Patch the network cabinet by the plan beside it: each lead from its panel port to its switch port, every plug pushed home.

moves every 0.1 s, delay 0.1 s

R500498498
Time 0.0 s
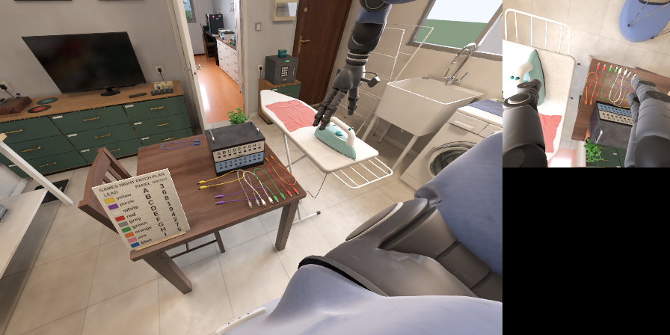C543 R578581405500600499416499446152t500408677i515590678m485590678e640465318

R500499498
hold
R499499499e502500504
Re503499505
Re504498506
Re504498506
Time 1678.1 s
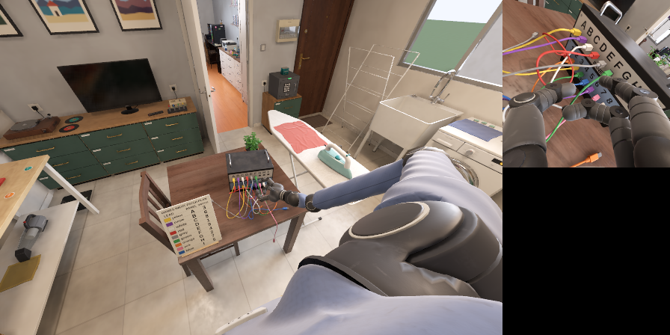C543 R512714430436542564546454576015t500471670i515534679m485481633e641598358

Ri500512500m500510512
Rm500511512
Ri500504500m500511511
Rt500501499m500512510
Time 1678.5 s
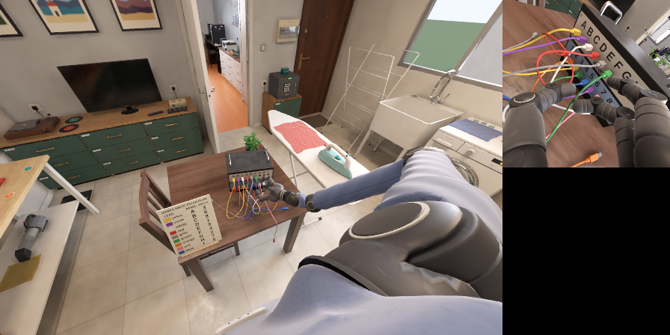C543 R512714430436542564546454576026t500470669i515546678m485493648e641598358

Rm500513510
Rt500501499m500514510
Rt500501499m500514509
Rt500490500m500493501
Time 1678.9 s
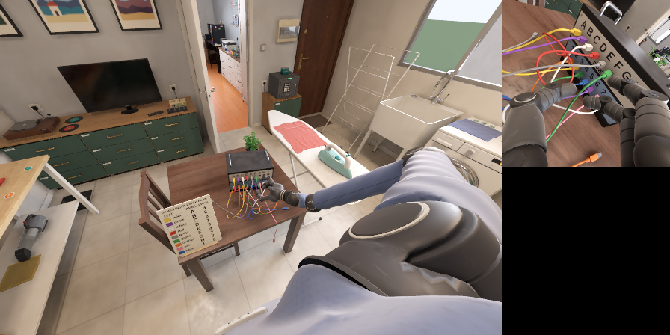C543 R512714430436542564546454576034t500472668i515546678m485509660e641598358

Rt500501499m500509506
Rt500502499m500516507
Rt500502502m500516507
Rt500492507m500517506
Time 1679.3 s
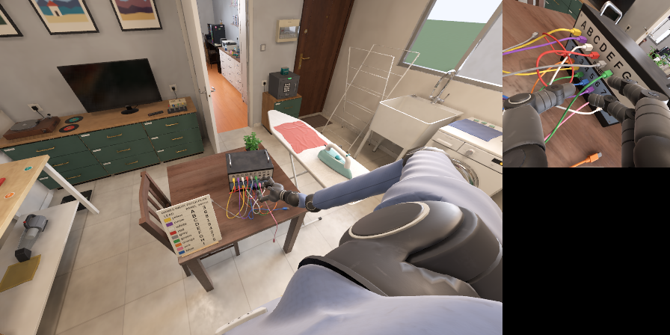C543 R512714430436542564546454576041t500471669i515546678m485521668e641598358

Rt500492507m500515505
Rt500492505m500514504
Rm500510504
Rm500507503
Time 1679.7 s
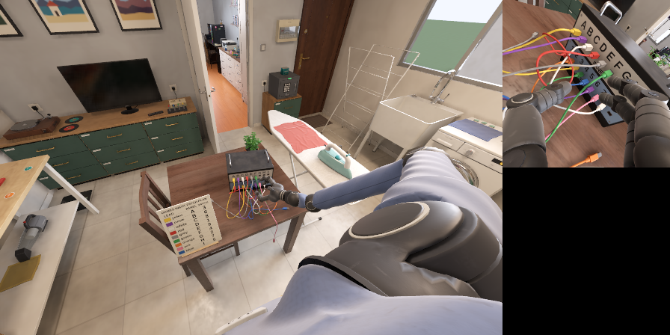C543 R512714430436542564546454576058t500461676i515546678m485537673e641598358

Rm500506503
Rm500506503
Rm500506503
hold
Rt500511501
Rt500514501
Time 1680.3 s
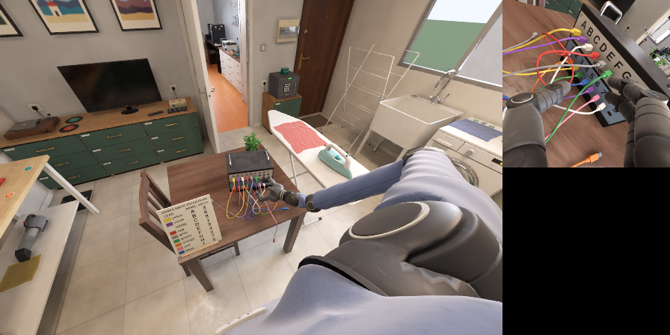C543 R512714430436542564546454576062t500462676i515546678m485546678e641598358

Rt500514501
Rt500514500
hold
hold
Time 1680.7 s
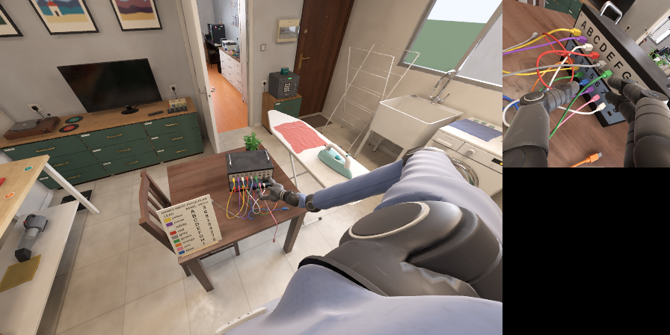C543 R512714430436542564546454576044t500480677i515546678m485546678e641598358

hold
hold
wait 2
R490498502
R481498504
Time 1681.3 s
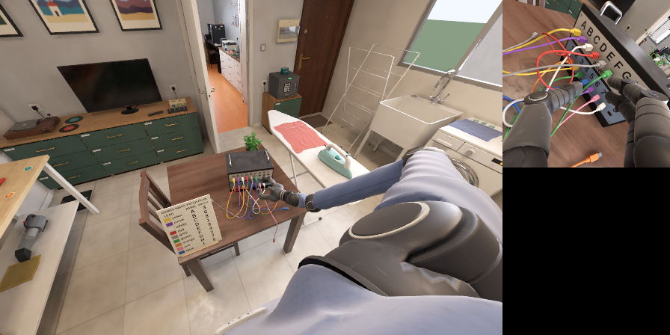C543 R510714431436542564546454576042t500482677i515546678m485546678e640599358

R480500502
R486504498
R490505497
R492505498501500501500
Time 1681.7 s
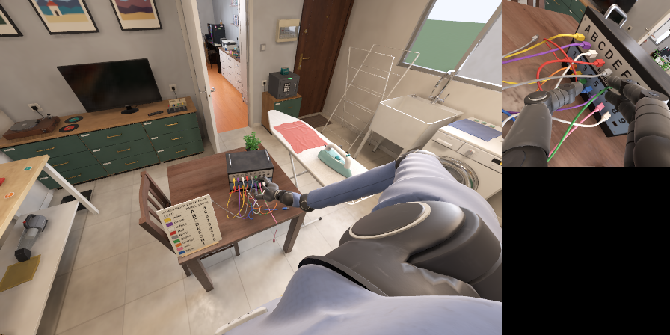C543 R504715431436542564546454576042t500482677i515546678m485546678e637603359

R494503500
R497500502
R499498504
R499498504
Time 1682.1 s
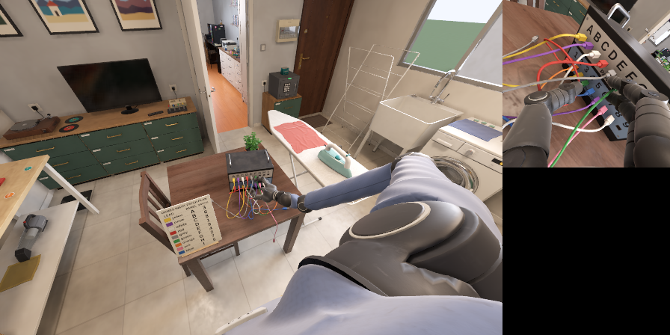C543 R502716432435541564546454576042t500482677i515546678m485546678e635605360

R499498503
R500498503
R500497503
R499497504i500503500m500502500
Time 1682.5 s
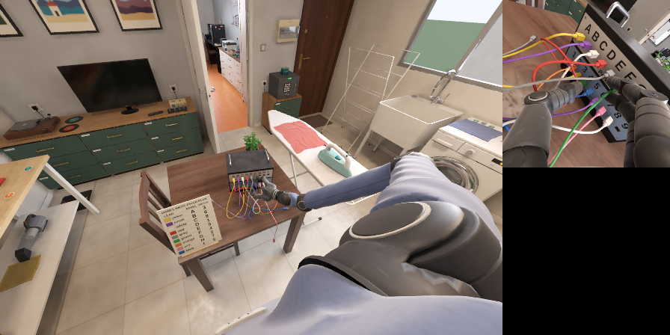C543 R502716434435541564546454576040t500482677i515544678m485545678e635605360

R499497504i500505500m500504500
R499497505i500508500m500508500
R499497506i500512501m500511501
R499498506i500514501m500514501
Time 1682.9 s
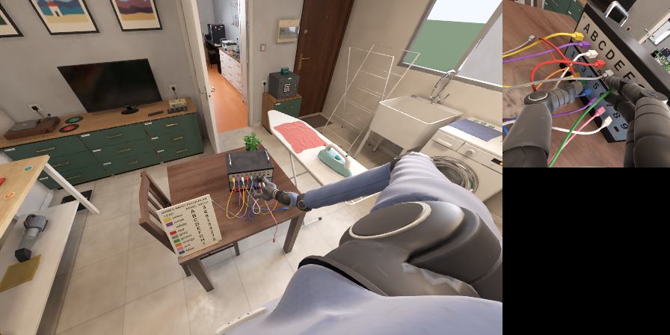C543 R502716435435541565547454576038t500482677i515543677m485543677e635605360

R500498506
R500497507
R499496508
R498495508i500504502m500504501
